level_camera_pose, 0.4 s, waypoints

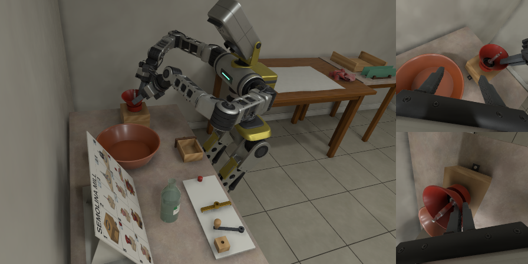R -207 697 1286, -27 91 -33, 58 42 69, 5. L -176 609 1089, -63 72 30, 43 0 90, 75. Base. Camera 856, 7 57 82, 99 -12 0
R448674572473591467558542569005 L456652522437572530543500590075 B500500500

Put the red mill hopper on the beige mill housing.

R449676572469587463556548567000
